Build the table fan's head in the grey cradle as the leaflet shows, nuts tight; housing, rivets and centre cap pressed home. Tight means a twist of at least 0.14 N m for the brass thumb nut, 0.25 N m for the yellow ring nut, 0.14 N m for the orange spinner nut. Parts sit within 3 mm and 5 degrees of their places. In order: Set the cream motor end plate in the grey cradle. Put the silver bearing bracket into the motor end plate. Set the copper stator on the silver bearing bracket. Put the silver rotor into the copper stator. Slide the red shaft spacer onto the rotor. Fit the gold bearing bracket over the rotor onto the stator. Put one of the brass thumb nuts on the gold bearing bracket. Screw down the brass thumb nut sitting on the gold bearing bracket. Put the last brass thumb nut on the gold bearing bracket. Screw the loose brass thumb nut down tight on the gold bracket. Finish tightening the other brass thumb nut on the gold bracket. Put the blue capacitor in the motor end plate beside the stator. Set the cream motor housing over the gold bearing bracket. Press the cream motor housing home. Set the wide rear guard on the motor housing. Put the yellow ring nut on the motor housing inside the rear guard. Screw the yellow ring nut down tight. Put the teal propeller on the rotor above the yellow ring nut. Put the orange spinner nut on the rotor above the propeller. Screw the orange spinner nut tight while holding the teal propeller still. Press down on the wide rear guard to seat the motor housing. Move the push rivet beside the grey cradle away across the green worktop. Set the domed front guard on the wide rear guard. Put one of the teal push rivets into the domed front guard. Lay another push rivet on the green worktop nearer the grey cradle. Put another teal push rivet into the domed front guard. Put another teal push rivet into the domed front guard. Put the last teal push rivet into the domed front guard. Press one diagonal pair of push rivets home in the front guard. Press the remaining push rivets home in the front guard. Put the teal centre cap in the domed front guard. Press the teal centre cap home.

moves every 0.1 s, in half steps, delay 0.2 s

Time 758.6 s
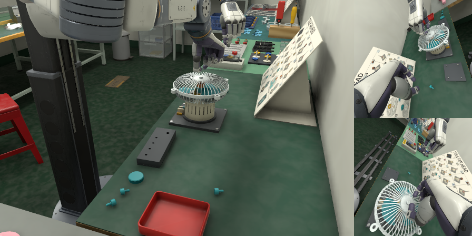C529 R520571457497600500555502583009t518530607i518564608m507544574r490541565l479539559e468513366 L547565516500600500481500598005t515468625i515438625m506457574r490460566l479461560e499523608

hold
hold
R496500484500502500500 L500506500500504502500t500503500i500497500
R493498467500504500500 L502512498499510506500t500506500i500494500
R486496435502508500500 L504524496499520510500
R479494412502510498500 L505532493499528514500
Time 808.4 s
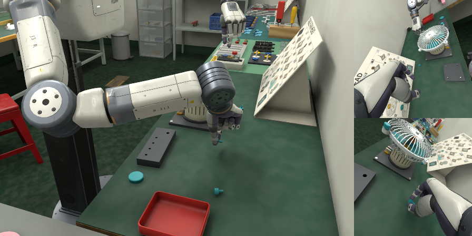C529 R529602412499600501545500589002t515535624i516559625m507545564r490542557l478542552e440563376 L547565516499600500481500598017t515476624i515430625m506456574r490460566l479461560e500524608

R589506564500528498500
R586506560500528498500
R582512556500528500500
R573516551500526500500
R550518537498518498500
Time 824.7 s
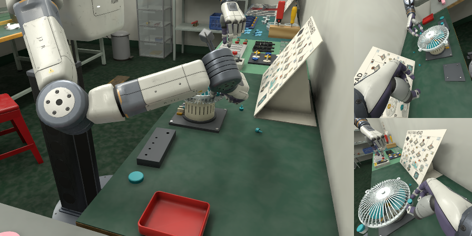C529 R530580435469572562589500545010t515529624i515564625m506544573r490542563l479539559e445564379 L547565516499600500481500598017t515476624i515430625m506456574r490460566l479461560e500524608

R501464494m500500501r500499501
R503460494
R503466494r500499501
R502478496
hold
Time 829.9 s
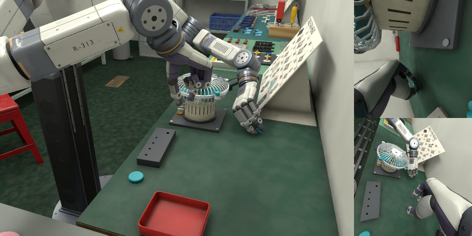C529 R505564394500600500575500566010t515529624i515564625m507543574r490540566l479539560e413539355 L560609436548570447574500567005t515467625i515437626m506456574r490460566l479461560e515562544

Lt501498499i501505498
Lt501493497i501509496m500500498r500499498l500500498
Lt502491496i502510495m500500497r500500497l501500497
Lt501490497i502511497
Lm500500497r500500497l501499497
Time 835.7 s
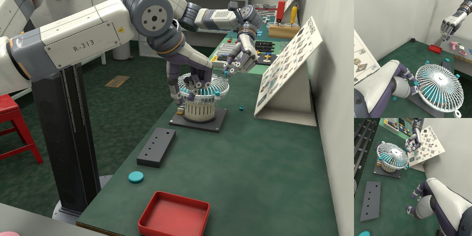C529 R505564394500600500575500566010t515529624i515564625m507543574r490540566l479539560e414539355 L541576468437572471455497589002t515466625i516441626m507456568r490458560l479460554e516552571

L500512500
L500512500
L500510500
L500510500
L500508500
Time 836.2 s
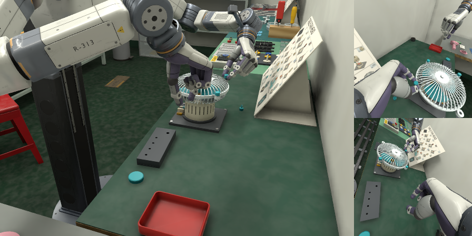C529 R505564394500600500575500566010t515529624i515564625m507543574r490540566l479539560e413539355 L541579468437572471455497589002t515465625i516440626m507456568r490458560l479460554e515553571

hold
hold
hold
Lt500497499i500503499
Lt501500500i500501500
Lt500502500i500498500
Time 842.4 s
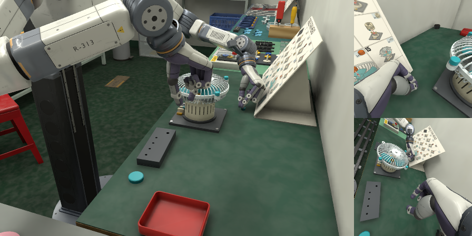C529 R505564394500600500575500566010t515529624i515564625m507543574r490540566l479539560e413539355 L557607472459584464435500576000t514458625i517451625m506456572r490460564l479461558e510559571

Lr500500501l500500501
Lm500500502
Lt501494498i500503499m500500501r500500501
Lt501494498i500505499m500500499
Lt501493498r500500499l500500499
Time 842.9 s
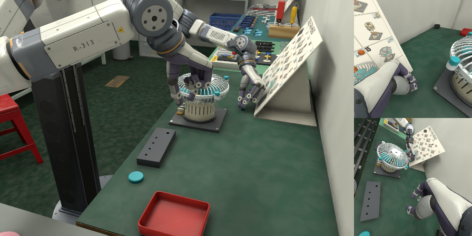C529 R505564394500600500575500566010t515529624i515564625m507543574r490540566l479539560e413539355 L557607472459584464435500576000t514460625i517448626m506456573r490460565l479461559e510559571

Lt502494499m500500498r500500498
Lt502493498i501505498m500500498l500499498
Lm500500498r500499498l501499498
Lt502494498i501505499m500500498r500499498
Lt502493498i501507498m500500497r500499498l500500498
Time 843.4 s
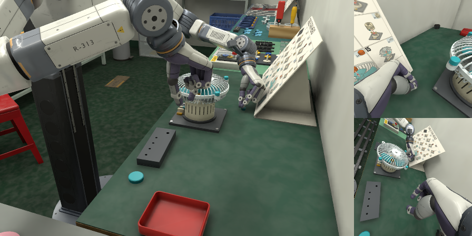C529 R505564394500600500575500566010t515529624i515564625m507543574r490540566l479539560e413539355 L557607472459584464435500576000t514457625i517449625m506456571r490460563l478460557e510559571

Li501507498m500500497r500500497l500500498
Lt502494498i501506498r500500498
Lt502495498i500505498m500500501r500500499
Lt502496499i500503499m500500502r500500502l500500501
Lt502498499i500499500m500500504r500500503l500501503
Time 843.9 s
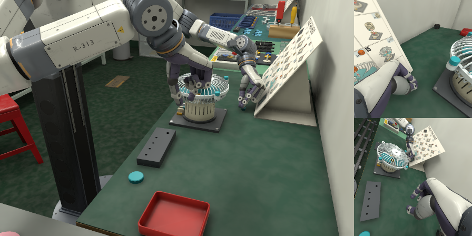C529 R505564394500600500575500566010t515529624i515564625m507543574r490540566l479539560e413539355 L557607472459584464435500576000t513459625i517449625m506456567r490459560l479460555e510559571

Lm500500504r500501504l500501504
Lr500501503
Lm500500502r500500502
Lm500500502r500500502l501500501
Li500498500
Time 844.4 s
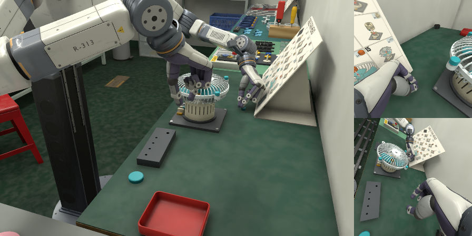C529 R505564394500600500575500566010t515529624i515564625m507543574r490540566l479539560e413539355 L557607472459584464435500576000t513461625i517450625m506456573r490460565l478461559e510559571

Lt501497499
L500496500
L500492500
L500486500
L500480500
L500470500t501500499i499495501
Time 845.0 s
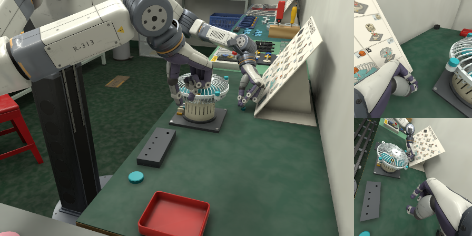C529 R505564394500600500575500566010t515529624i515564625m507543574r490540566l479539560e413539355 L557606472459584464435500576000t513461625i517450625m506456574r490460566l479461559e510559571

L500464500t501506500i498488502
L500466502t502510500i498482502
L500472502t501509500i498482502
L500484500i499487500
Li499493499
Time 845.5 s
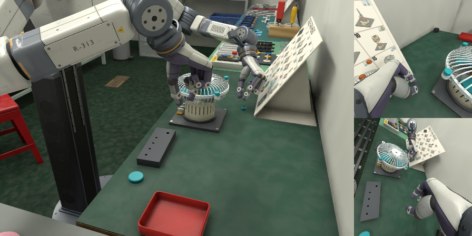C529 R505564394500600500575500566010t515529624i515564625m507543574r490540566l479539560e413539355 L557598472459584464434500576004t515468625i516441627m506456574r490460566l479461559e511556573

Li499499498
Li500501498
Li500502499
L500504500t500498500i500502499
L504510502
L506518503500498502500
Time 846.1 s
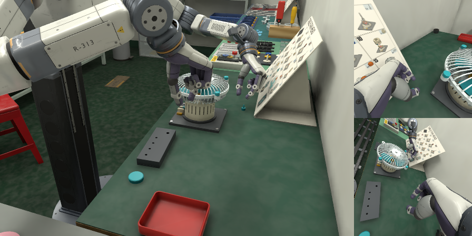C529 R505564394500600500575500566010t515529624i515564625m507543574r490540566l479539560e413539355 L557597472459584464435500576011t514472624i515435626m506456574r490460566l479461559e512556573

L510524503
L508528503
L506526501
L502522500
L500520500
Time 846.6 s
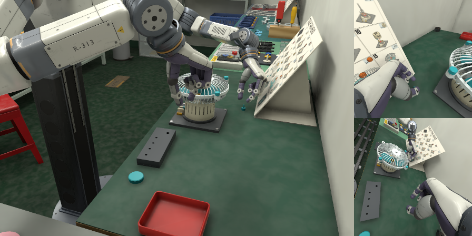C529 R505564394500600500575500566010t515529624i515564625m507543574r490540566l479539560e413539355 L558601473459584464434500575008t515470624i515436625m506456574r490460566l479461559e511557572

L498518500
L500516500
L500512500
hold
L500500500
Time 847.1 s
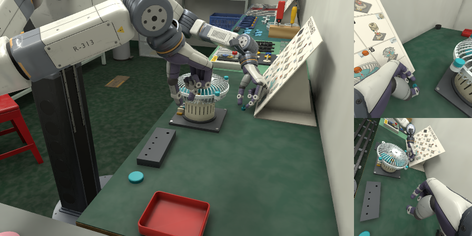C529 R505564394500600500575500566010t515529624i515564625m507543574r490540566l479539560e413539355 L559606473459584464434500575008t515470624i515436625m506456574r490460566l479461559e510559571

hold
hold
L502500502
L504500502
hold
Ll500500501
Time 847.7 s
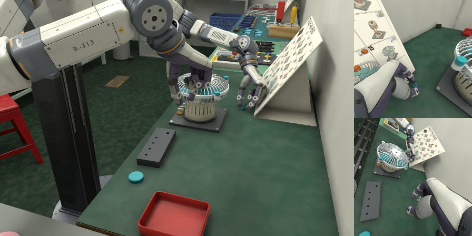C529 R505564394500600500575500566010t515529624i515564625m507543574r490540566l479539560e413539355 L559607473459584464434500575008t515470624i515436625m506456574r490460566l479461559e510559571

Lt500495500i500504500
hold
Lt500495500
Lt500495500i500504500
Lt500495500i500504500
Lt500495500i500504500
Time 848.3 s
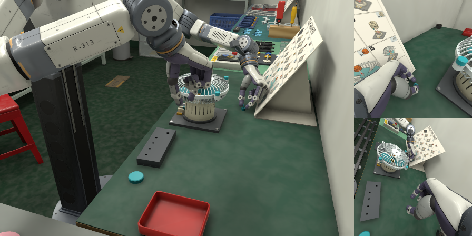C529 R505564394500600500575500566010t515529624i515564625m507543574r490540566l479539560e413539355 L559607473459584464434500575002t515465624i516440625m506456574r490460566l479461560e510559570

Lt500495500i500505500
Lt500498500i500503500
Lt501496498i501505498m500500499r500500499l500500499
Lm500500497r500500497l500500498
Lt501493498i501506498l500500497
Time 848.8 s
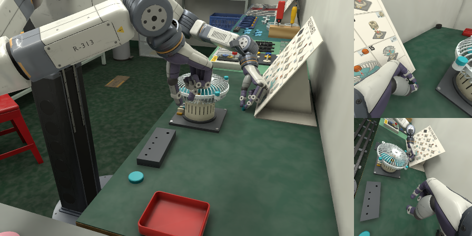C529 R505564394500600500575500566010t515529624i515564625m507543574r490540566l479539560e413539355 L559607473459584464434500575000t515461625i516444626m506456574r490460566l479461560e510559570

L500500500m500500497r500500497
Lm500500497r500499498l500499498
hold
hold
L500496500t500494498m500500499r499499499l500500499
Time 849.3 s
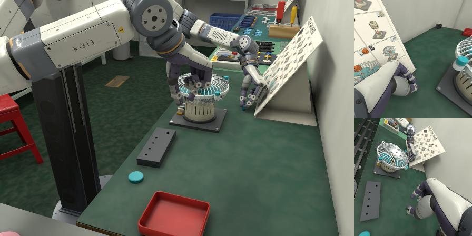C529 R505564394500600500575500566010t515529624i515564625m507543574r490540566l479539560e413539355 L559607473459584464434500575000t515460625i516444626m506456570r491459562l479461556e510559570

L500492500
L498486502500502498500
L496480504504504496500
L495478509509508489500
L489480513514512483500
L486484517518516476500
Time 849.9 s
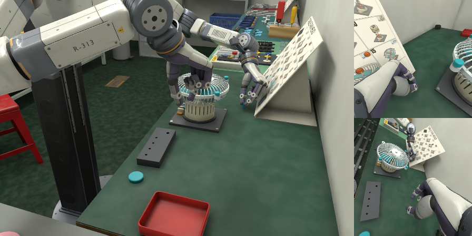C529 R505564394500600500575500566010t515529624i515564625m507543574r490540566l479539560e413539355 L559604473460585465435500576000t515460625i516444626m506456569r490458561l478460555e511558572

L486488519521518472500
L484494520521518470500
L484496522519518468500
L484498522517518468500
L484498522517518468500
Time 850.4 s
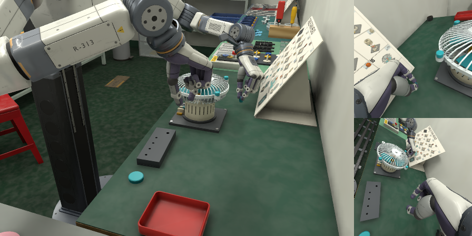C529 R505564394500600500575500566010t515529624i515564625m507543574r490540566l479539560e413539355 L556601478476596484445500584000t515460625i516444626m506456569r490458561l478460555e512553576

L482500520517520468500
L482500522517520466500
L482502522515518466500
L484502522513518467500e489488527
L482504522511518467500
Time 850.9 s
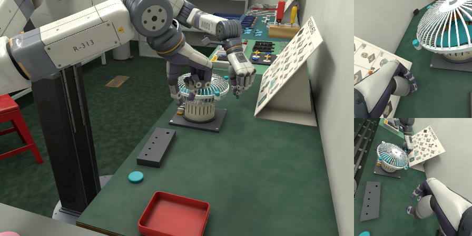C529 R505564394500600500575500566010t515529624i515564625m507543574r490540566l479539560e413539355 L553601484503600501460500592000t515460625i516444626m506456569r490458561l478460555e510550582

L482504524511518465500
L480504524511518465500
L482504524509518465500
L484506524507518465500
L482508526506518463500
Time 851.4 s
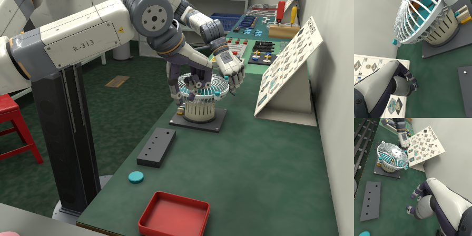C529 R505564394500600500575500566010t515529624i515564625m507543574r490540566l479539560e413539355 L550601490534594508475500597000t515460625i516444626m506456569r490458561l478460555e506549589

L482508526504518463500
L482508526502518464500
L484510526502518464500
L486514525502518464500
L486518523501518466500
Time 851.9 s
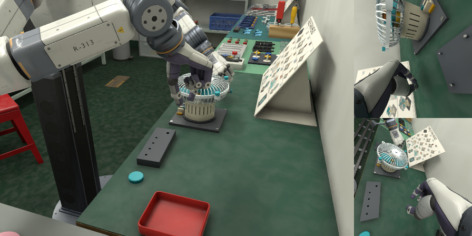C529 R505564394500600500575500566010t515529624i515564625m507543574r490540566l479539560e413539355 L546602497563578505491501600000t515460625i516444626m506456569r490458561l478460555e497548597

L488518523499516470500
L490518517500512478500
L495514509499506486500
L498508502
L500502500500500498500
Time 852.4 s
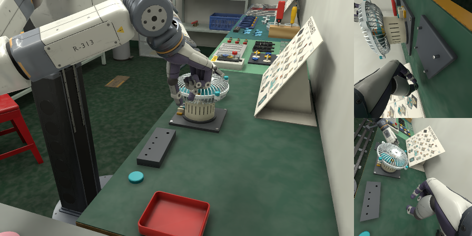C529 R505564394500600500575500566010t515529624i515564625m507543574r490540566l479539560e413539355 L544606502581558495506500600000t515460625i516444626m506456569r490458561l478460555e486550604

hold
hold
L500502500
L500504500
L500508500
L500510500
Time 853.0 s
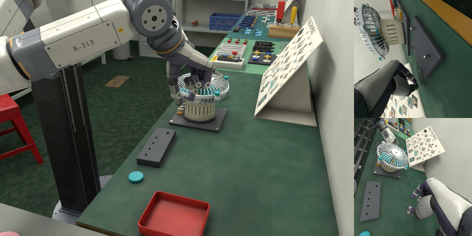C529 R505564394500600500575500566010t515529624i515564625m507543574r490540566l479539560e413539355 L544607502583555494507500600000t515460625i516444626m506456569r490458561l478460555e484551604

L500510500
L500508500
L500508500
L500508500
L500506500
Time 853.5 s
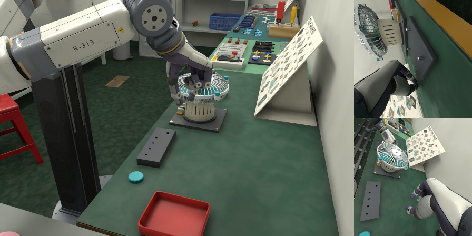C529 R505564394500600500575500566010t515529624i515564625m507543574r490540566l479539560e413539355 L544609502583555494507500600000t515460625i516444626m506456569r490458561l478460555e483552603

hold
L500500500t502494498r500500499
hold
hold
hold
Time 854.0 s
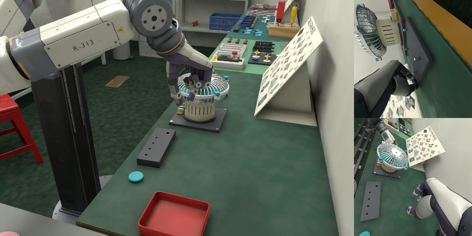C529 R505564394500600500575500566010t515529624i515564625m507543574r490540566l479539560e413539355 L544610502583555494507501600000t515460625i516444626m506456569r490458561l478460555e483553603

hold
hold
Lt501496499i501504499
Lt500499500i500501500
Lt500502500i500498500
Lt500504500i499496500
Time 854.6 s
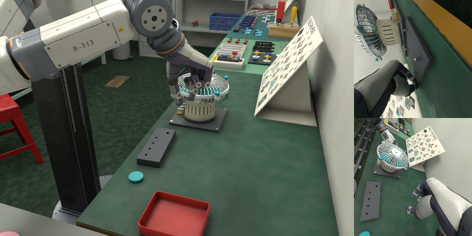C529 R505564394500600500575500566010t515529624i515564625m507543574r490540566l479539560e413539355 L544610502583555494507500600000t515460625i516444626m506456569r490459560l478460555e483553603

Lt500508499i499493499m500500501r500500501l500500501
Li499493499m500500502r500500502l500500502
Lt500504500i500496500m500501504
Li500499500r500500502
L500498500m500500502r500500502l500500502
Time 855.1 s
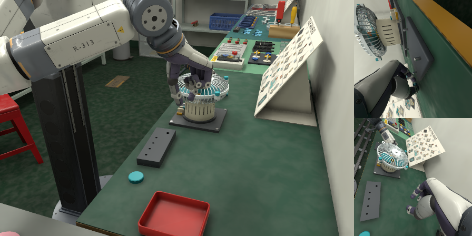C529 R505564394500600500575500566010t515529624i515564625m507543574r490540566l479539560e413539355 L544610502583555494507500600005t515467624i515439625m506456570r490459561l478460556e483553603

L500494500i500501500m500500502r500500502
L500484502r500500502
L500466502l501500501
L500456500r500501501
L500458498r500501501
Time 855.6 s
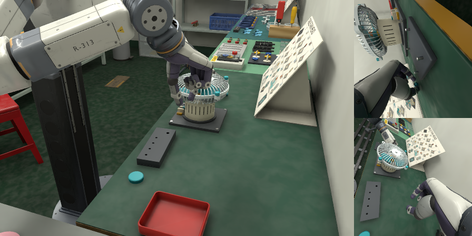C529 R505564394500600500575500566010t515529624i515564625m507543574r490540566l479539560e413539355 L543608503583555494507500600006t515468625i516437625m506457574r490459564l478460558e484552603

L500470500l500500501
L500484500
hold
hold
L502498500500500504500t500504500i500497500
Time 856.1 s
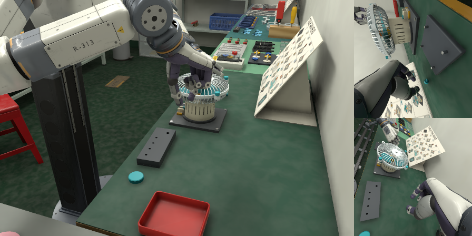C529 R505564394500600500575500566010t515529624i515564625m507543574r490540566l479539560e413539355 L543600503583555494507500600006t515468625i516438625m506457574r490460566l478461560e486547605

L504498500501500510500t500505500i500495500
L506498499502500520500t500505500i499495500
L506498499503500530500
L508496499501500534500
L510496499502500538500
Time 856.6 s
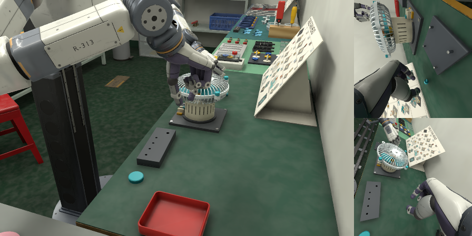C529 R505564394500600500575500566010t515529624i515564625m507543574r490540566l479539560e413539355 L544600502577563495507500600013t515473625i515433625m506457574r490460566l478461560e489545605

L508496499504500538500
L508496499504500538500
L508496499502498540500
L510496499502498540500
L510498499502498538500
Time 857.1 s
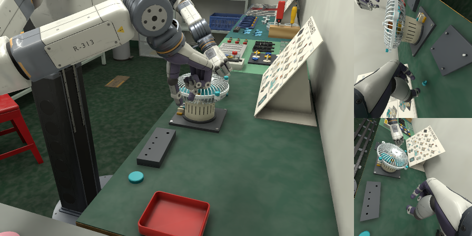C529 R505564394500600500575500566010t515529624i515564625m507543574r490540566l479539560e413539355 L545600502553585496506500600014t515474625i515433625m506457574r490460566l478461560e500535603

L510498499502500538500
L508498497502500540500
L508498497502500540500
L510498497504498538500
L510498497504498538500
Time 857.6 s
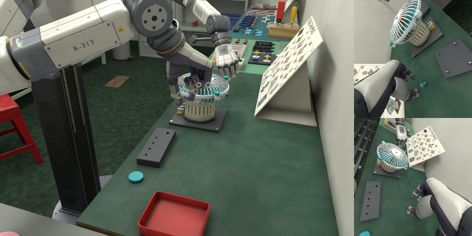C529 R505564394500600500575500566010t515529624i515564625m507543574r490540566l479539560e413539355 L546600502522598498506500600014t515474625i515433625m506457574r490460566l478461560e507530599

L510500499502500538500
L510502499502500540500
L510500499502498538500
L510500497502498538500e525508463
L510502499502500538500
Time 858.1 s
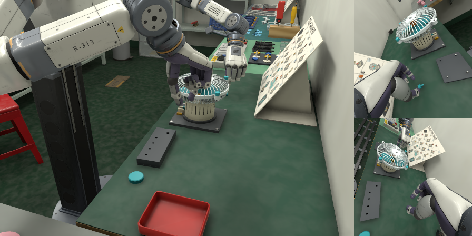C529 R505564394500600500575500566010t515529624i515564625m507543574r490540566l479539560e413539355 L548600502488599500505500600014t515474625i515433625m506457574r490460566l478461560e513532592

L510502499504500538500
L510502499504500536500
L508502497501500532500
L506502497501500526500
L502502500502500518500
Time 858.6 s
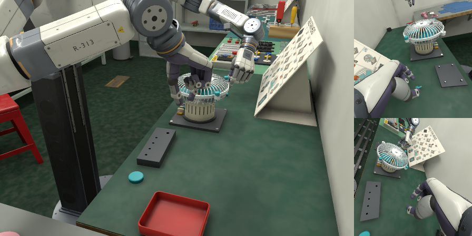C529 R505564394500600500575500566010t515529624i515564625m507543574r490540566l479539560e413539355 L549599502457590502504500600014t515474625i515433625m506457574r490460566l478461560e519535582

L502500500
hold
hold
hold
L498510502
L498520502500498500500
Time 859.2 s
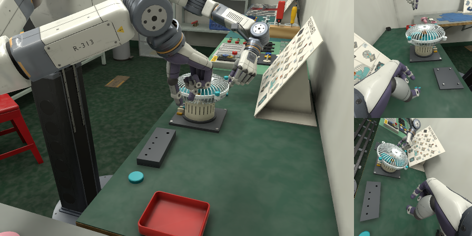C529 R505564394500600500575500566010t515529624i515564625m507543574r490540566l479539560e413539355 L549599501448585502504500600014t515474625i515433625m506457574r490460566l478461560e521537577

L498534500
L500540500
L498538500
L500528500
L500516500
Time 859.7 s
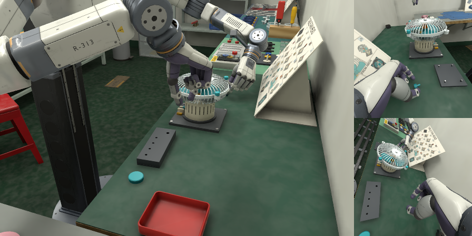C529 R505564394500600500575500566010t515529624i515564625m507543574r490540566l479539560e413539355 L549606502448585502503500600014t515474625i515433625m506457574r490460566l478461560e520540576

hold
hold
Lt499494500i500505500
hold
Li500506500
Lt499493499i501506500
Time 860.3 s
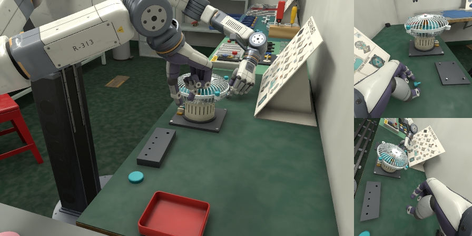C529 R505564394500600500575500566010t515529624i515564625m507543574r490540566l479539560e413539355 L549609502448585502503500600013t516473625i515433626m506457574r490460566l478461560e520542574

Lt499494499i501506500
Lt499494500i501506500
Lt499498500
Lt499496498i500505498l501500499
Lt499492497i501509497m500500497r500500497l501500497
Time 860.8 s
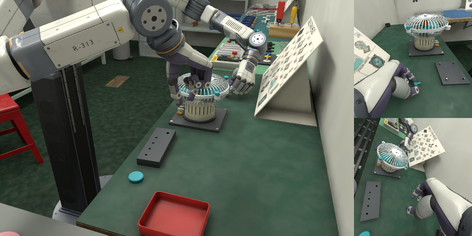C529 R505564394500600500575500566010t515529624i515564625m507543574r490540566l479539560e413539355 L549609502448585502503500600003t516467625i516441626m506457574r490460566l478461560e520542574

Lt499491497
Lt500490497m500500497r500500497
Lm500500497r500500497l501500498
Lm500500497l501500498
hold
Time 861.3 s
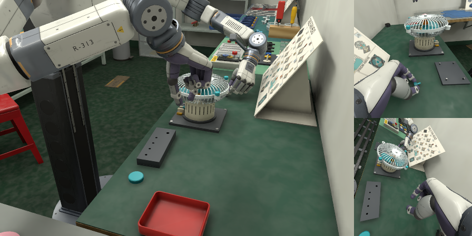C529 R505564394500600500575500566010t515529624i515564625m507543574r490540566l479539560e413539355 L549609502448585502503500600002t516467624i516443626m506457571r490460563l479461557e520542574

Lm500500497r500500497l500500498
hold
hold
L500500500m500500497r500499498l500499498
L498494500
L496484498502502498500
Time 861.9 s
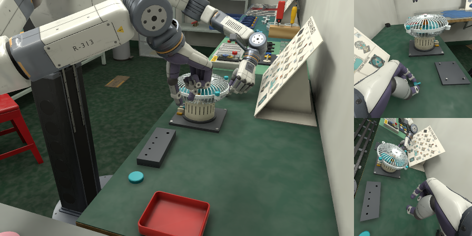C529 R505564394500600500575500566010t515529624i515564625m507543574r490540566l479539560e413539355 L549609502448585501503500600002t516466624i516443626m507456567r490460559l479460554e520542574

L494472497501504494500t500494499i501506498m500499498r500499499l500499499e504478516
L485462491498510484500t500495499i501504498m500499500r500499500l500499500
L475458488496516476500m500500502r500499501l500500501
L468460485495520472500m500500503r500500502l501501502
L466462483495522470500i500504499m500501503
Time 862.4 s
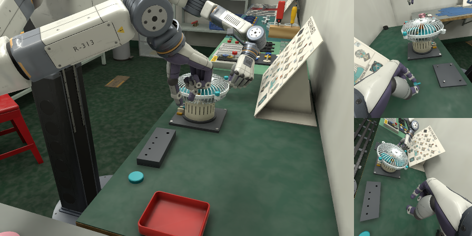C529 R505565394500600500575500566010t515529624i515564625m507543574r490540566l479539560e413539355 L547603500455589504508500600003t515467625i516442625m507455564r490459557l478459552e520538578

L466462481493522469500
L464462483493524467500
L464462483491524469500
L464464485489522469500
L466466485487522471500
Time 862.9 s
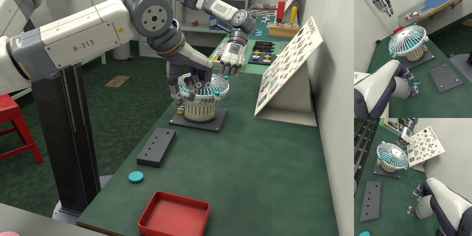C529 R505564394500600500575500566010t515529624i515564625m507543574r490540566l479539560e413539355 L539594496482598506528500596002t515466624i516442626m507457567r490459559l479460554e518533585

L464466485487524471500
L464464485485524471500e492480521
L466464485483522472500t502495499r499500501l500500501
L467466487483522472500
L465468487483524472500
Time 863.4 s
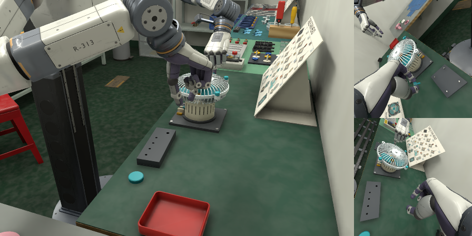C529 R505565394500600500575500566010t515529624i515564625m507543574r490540566l479539560e413539355 L531584492509599495547500588002t515466624i516442626m507457567r490459559l479460554e516529590

L467470487481524474500
L467472487479522474500
L467478489478522476500
L467484489478522476500
L469492487476524476500
